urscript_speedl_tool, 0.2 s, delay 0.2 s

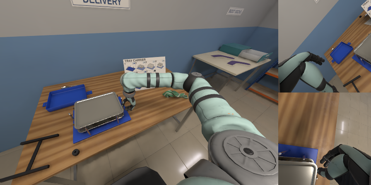R -66 456 365, -62 78 5, 76 62 -19, 12, tips 12 29 104, 17 53 105, 2 53 105. L -467 144 144, 0 100 0, 45 0 -89, 81, tips 13 10 103, 18 -89 104, 3 -90 105. Base. Head -27 37. Camera 613, 3 68 74, 100 -5 0

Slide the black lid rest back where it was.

speedl(in_tool([-0.003, -0.020, -0.028, 0.00, 0.00, 0.00]), a=5) # right
rq_move(216) # right
set_thumb([0.002, -0.006, 0.003]) # right
set_index([0.000, 0.000, 0.000]) # right
set_middle([0.000, 0.000, 0.000]) # right
speedl(in_tool([-0.002, 0.000, 0.000, 0.00, 0.00, 0.00]), a=5) # left
rq_move(0) # left
set_thumb([0.000, 0.000, 0.000]) # left
set_index([0.000, 0.000, 0.000]) # left
set_middle([0.000, 0.000, 0.000]) # left
set_base([0.000, 0.000, 0.00])
set_head([0.00, 0.00])
